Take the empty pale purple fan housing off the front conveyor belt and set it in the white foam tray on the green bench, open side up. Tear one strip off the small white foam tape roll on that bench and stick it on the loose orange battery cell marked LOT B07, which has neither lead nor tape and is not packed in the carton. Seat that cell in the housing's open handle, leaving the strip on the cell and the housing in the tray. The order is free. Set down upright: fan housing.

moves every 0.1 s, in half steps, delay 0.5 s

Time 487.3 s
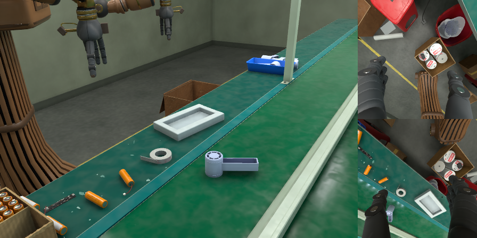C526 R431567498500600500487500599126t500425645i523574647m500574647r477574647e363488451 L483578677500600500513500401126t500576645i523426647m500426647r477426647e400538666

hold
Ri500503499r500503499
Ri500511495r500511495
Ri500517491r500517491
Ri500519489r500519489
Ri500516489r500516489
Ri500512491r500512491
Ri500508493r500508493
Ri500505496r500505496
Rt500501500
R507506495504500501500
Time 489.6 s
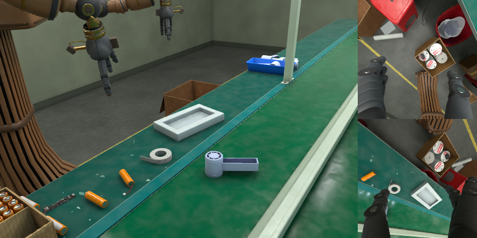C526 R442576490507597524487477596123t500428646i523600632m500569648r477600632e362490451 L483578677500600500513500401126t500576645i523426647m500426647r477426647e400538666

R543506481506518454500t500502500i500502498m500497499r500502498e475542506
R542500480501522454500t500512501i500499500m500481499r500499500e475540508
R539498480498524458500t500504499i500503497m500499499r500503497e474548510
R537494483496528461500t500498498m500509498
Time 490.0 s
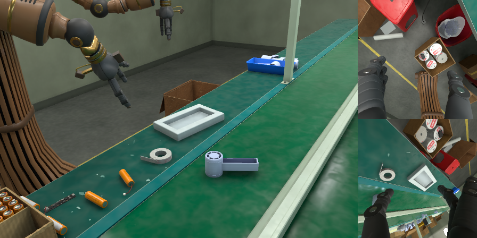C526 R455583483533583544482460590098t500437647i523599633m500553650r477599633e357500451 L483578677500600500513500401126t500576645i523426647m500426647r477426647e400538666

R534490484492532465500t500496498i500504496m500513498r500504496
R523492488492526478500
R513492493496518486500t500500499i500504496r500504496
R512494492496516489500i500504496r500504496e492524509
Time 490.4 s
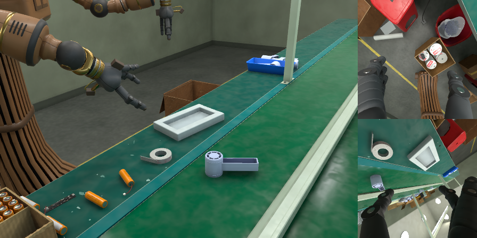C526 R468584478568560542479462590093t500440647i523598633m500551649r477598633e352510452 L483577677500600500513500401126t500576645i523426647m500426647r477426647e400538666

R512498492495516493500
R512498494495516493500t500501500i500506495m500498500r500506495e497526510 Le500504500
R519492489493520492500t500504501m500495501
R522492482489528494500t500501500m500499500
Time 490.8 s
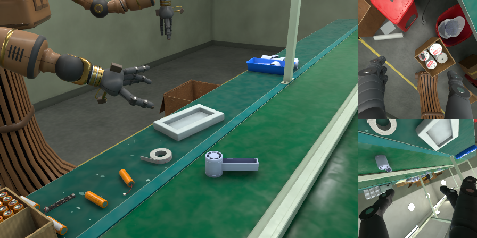C526 R474583473586544525489469594099t500440646i523597634m500557647r477597634e347520455 L483578677500600500513500401126t500576645i523426647m500426647r477426647e400538666

R528494479488534498500t500503500m500495500
R536488478486534504500t500511500i500499501m500483500r500499501
R544488474487532513500t500502500i500501499m500500499r500501499
R552488470489528517500t500510500i500499501m500486499r500499501
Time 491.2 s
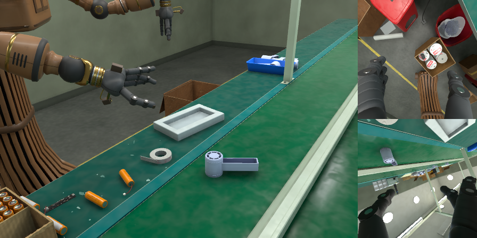C526 R478582471592538511500474596099t500441645i523597634m500558647r477597634e346524456 L483578677500600500513500401126t500576645i523426647m500426647r477426647e400539666

R561486469492524522500t500500499i500501499m500504500r500501499
R567482464494520526500m500503500
R569478465497516529500t500498500m500504500
R565478467503512528500t500501500i500502498m500501500r500502498
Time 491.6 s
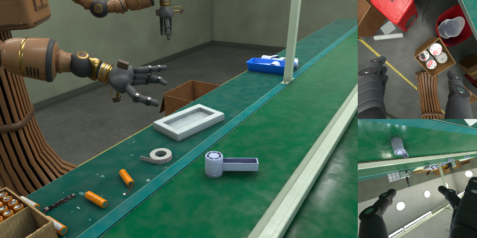C526 R484580465592537485522482596087t500445645i523602630m500550647r477602630e348537464 L483577677500600500513500401126t500576645i523426647m500426647r477426647e400538666

R563478469506508528500t500503500i500502498m500498500r500502498
R557478474507504529500t500505500i500501499m500495500r500501499
R551476482511500527500t500502500i500502498m500499500
R539480490511498522500t500504500i500501499m500494500
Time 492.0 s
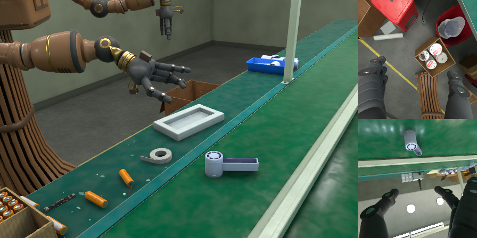C526 R495578459582548468540492591078t500450645i523601630m500545647r477601630e365547476 L483578677500600500513500401126t500576645i523426647m500426647r477426647e400538666

R522486498507498513500t500499500i500502498m500501500r500502498
R508492499505500507500t500501500i500503497r500503497
Rt500499500
hold
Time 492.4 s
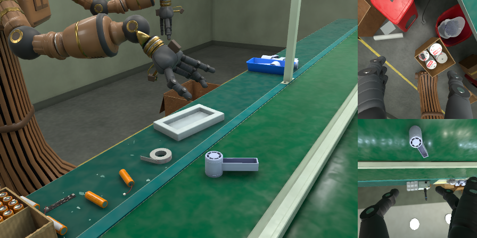C526 R511574451565567464548500588078t500451645i523601631m500546647r477601631e389543486 L483578677500600500513500401126t500576645i523426647m500426647r477426647e400538666

hold
hold
R500502500 L500504500
R500512500e500514500 L500512500e500514500
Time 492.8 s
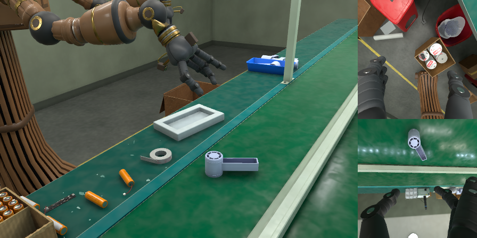C526 R517571450557576470547500588074t500452645i523600632m500544647r477600631e402535491 L483578677500600500513500401126t500576645i523426647m500426647r477426647e400538666

R500524500e500528500 L499524502e500528500
R500534500e500538500 L500534500e500538500
R500542500e500542500 L500542500e500542500
R500552500e499544502 L500552500e498544499
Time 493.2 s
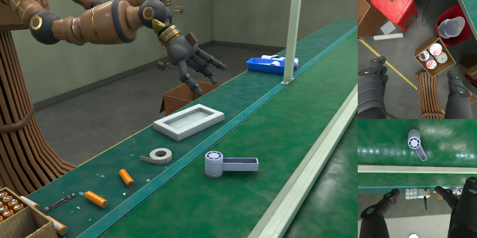C526 R517571450557577470547500588076t500452645i523600631m500546647r477600631e402535491 L483578677500600500513500401126t500576645i523426647m500426647r477426647e400538666

R500550500e499544502 L500550500e497542500
R498540499e500542500 L497542500e500542500
R497538500e498542499 L497538500e500542500
R497540500e500542500 L500540500e500540500
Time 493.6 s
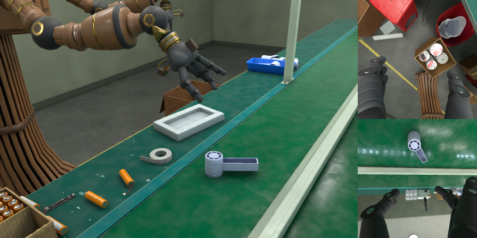C526 R517576450557577470547500588076t500452645i523600631m500546647r477600631e402540491 L483583677500600500513500401126t500576645i523426647m500426647r477426647e400543666

R500540500e500540500 L500540500e500540500
R500540500e502540501 L500540500e500540500
R500538500e500540500 L498538499e500540500
R500538500e500540500 L498538499e500540500
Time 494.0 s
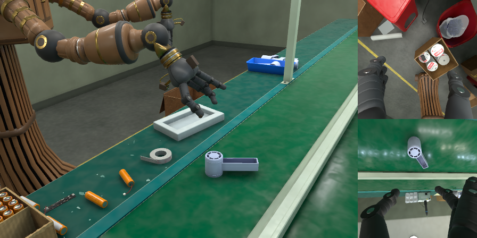C526 R517586450557577470547500588076t500452645i523600631m500546647r477600631e402550491 L483593677500600500513500401126t500576645i523426647m500426647r477426647e400553666

R500538500e500540500 L500538500e500540500
R499540502e500542500 L499540502e500542500
R499540502e500542500 L499540502e500542500
R498538499e500542500 L500540500e500540500
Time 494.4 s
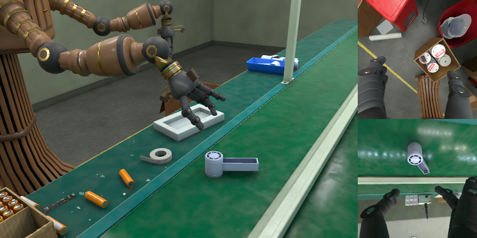C526 R517596450557577470547500588076t500452645i523600631m500546647r477600631e402559491 L483603677500600500513500401126t500576645i523426647m500426647r477426647e400562666

R498540499e500542500 L500540500e500540500
R500540500e500542500 L498540499e500542500
R500534500e500540500 L498534499e500542500
R500524500e501536498 L500524500e503536500
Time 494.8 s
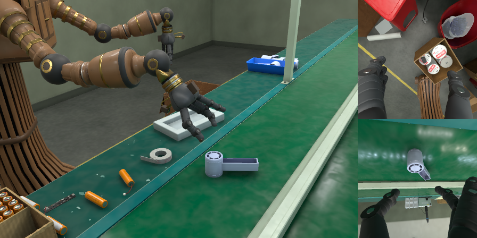C526 R517606450557577470547500588076t500452645i523600631m500546647r477600631e402568491 L483612677500600500513500401126t500576645i523426647m500426647r477426647e400571666

R500512500 L500512500
hold
hold
hold
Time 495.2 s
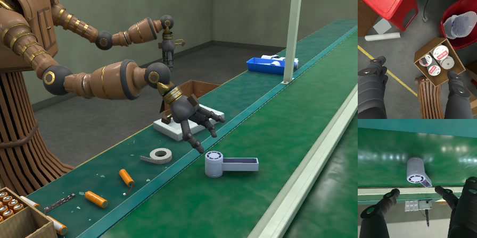C526 R517615450557577470547500588076t500452645i523600631m500546647r477600631e402578491 L483621677500600500513500401126t500576645i523426647m500426647r477426647e400581666

hold
hold
R507514495t500502500i500502498m500498500r500502498
R514526488t500505500i500501499m500492499r500500499
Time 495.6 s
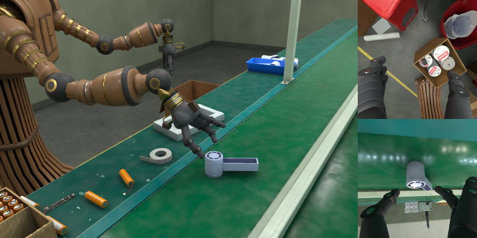C526 R517618450557577470547500588076t500452645i523600631m500546647r477600631e402582491 L483625677500600500513500401126t500576645i523426647m500426647r477426647e400585666

R517530488497500500500t500501500i500503498m500499500r500502498
R514530488t500504500i500502498m500495500r500502498
R511528493i500503497m500498500r500505496
R505522497t500502500i500501499m500496500r500504496
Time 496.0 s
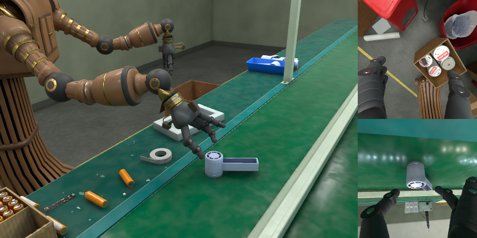C526 R517618450557577470547500588076t500452645i523600631m500546647r477600631e402582491 L483625677500600500513500401126t500576645i523426647m500426647r477426647e400585665

R501512498t500506500i500498502m500491499r500502498
Rt500501500i500501499m500498500r500503497
Rt500502500i500501499m500502500r500503498
Rt500504500m500496500r500505496
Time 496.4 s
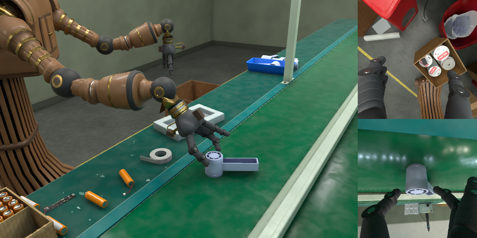C526 R520625447556577469547501588070t500455645i523601631m500542647r477598633e407579494 L483625677500600500513500401126t500576645i523426647m500426647r477426647e400585665

Rt500512500m500495500
hold
Rt500505500m500495500
Rt500501500m500497500
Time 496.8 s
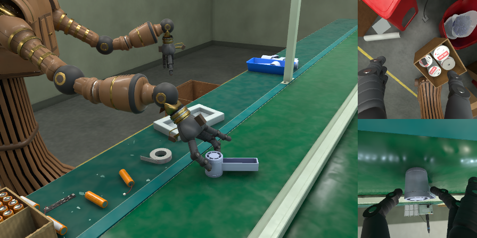C526 R521628447557576469547501588059t500459645i523601631m500535646r477598633e408578496 L483625677500600500513500401126t500576645i523426647m500426647r477426647e400585665

Rt500503499i500498502m500492499r500499500
Rt500507498i500494505m500487497r500496503
Rt500509498m500486497r500493505
Rt500510498i500494505m500486497r500494505
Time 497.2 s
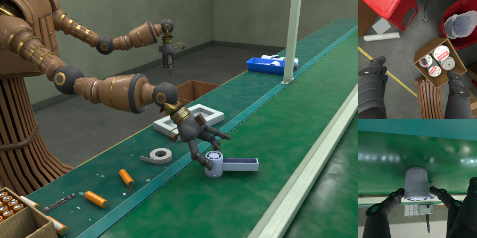C526 R521628447557576469547501588050t500466645i523603629m500533646r477602630e408578496 L483625677500600500513500401126t500576645i523426647m500426647r477426647e400585665

Ri500494505r500496503
Ri500493505r500498501
Ri500493505
Rr500498501
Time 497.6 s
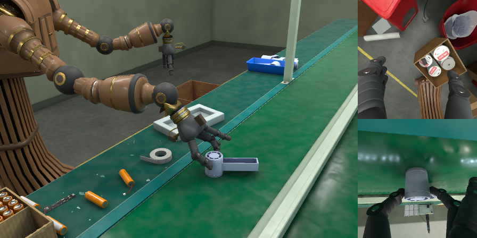C526 R521628447557576469547501588049t500466645i523601631m500532647r477598633e408578496 L483625677500600500513500401126t500576645i523426647m500426647r477426647e400585665

R500496500i500495503r500495503
R500482500
R499460502
R495438506500498500500i500496502r500497501
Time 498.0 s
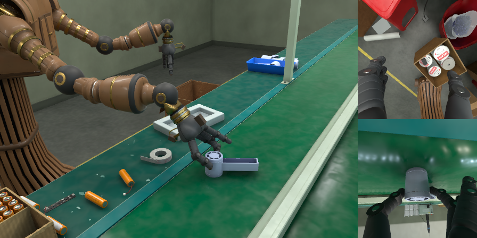C526 R521628447557576469547501588048t500466645i523595636m500532646r477591639e408578496 L483625677500600500513500401126t500576645i523426647m500426647r477426647e400585665

R491426518500494500500
R481442549500484500500i500496502r500497501
R470468579500474500500i500497502r500496502
R466488593502468501500
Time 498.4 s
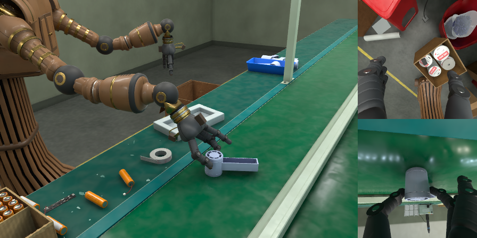C526 R521627447556577469547501588048t500466645i523587641m500532646r477586642e408578495 L483625677500600500513500401126t500576645i523426647m500426647r477426647e400585665

R465496595502466501500
R465498595501466498500i500500499m500486497r500498501
R465498598501466498500
R465500598502466501500
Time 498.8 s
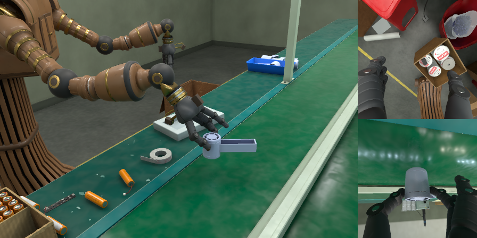C526 R519613452558576472542501591048t500466645i523583643m500532646r477582643e403581491 L483625677500600500513500401126t500576645i523426647m500426647r477426647e400585665

R465500598502466501500i500497501
R465500598502466501500
R466500596502466501500
R466498596502466501500
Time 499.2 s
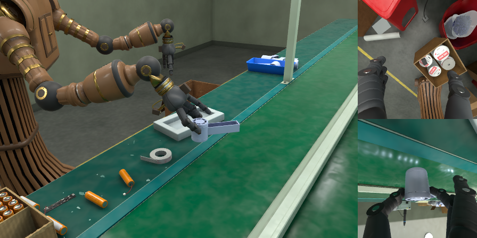C526 R511611473563576487519501598048t500466645i523581644m500532646r477579645e392589488 L483625677500600500513500401126t500576645i523426647m500426647r477426647e400585665

R468500595503466500500
R471510584502470501500
R475518570500476500500
R485528542500486500500
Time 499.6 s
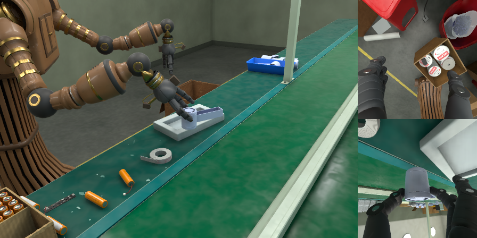C526 R504611495564577504493501600048t500466645i523579644m500532646r477578645e385595488 L483625677500600500513500401126t500576645i523426647m500426647r477426647e400585665

R495532516502494501500
R497520503
hold
hold
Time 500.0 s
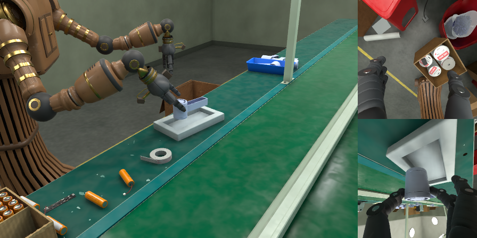C526 R496612516561577519469501595048t500466645i523578645m500532646r477578645e382600492 L483625677500600500513500401126t500576645i523426647m500426647r477426647e400585665

hold
R500498500
hold
R500506500
